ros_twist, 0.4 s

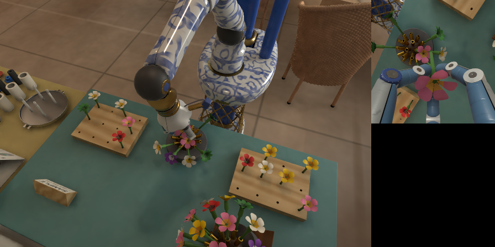R 531 -12 287, -25 18 -95, 97 2 -25, 8, tips 0 -11 144, 11 6 145, -11 6 145. Base. Camera 899 139 867, -55 -22 -81, -36 93 -1

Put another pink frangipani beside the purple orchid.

twist: {linear: {x: -0.046, y: -0.177, z: -0.082}, angular: {x: 0.05, y: 0.33, z: -0.37}}
gripper: {position: 0.000}
thumb: {thumb_x: 0.000, thumb_y: 0.000, thumb_z: 0.000}
index: {index_x: 0.000, index_y: 0.000, index_z: 0.000}
middle: {middle_x: 0.000, middle_y: 0.000, middle_z: 0.000}
cmd_vel: {linear: {x: 0.000, y: 0.000}, angular: {z: 0.000}}
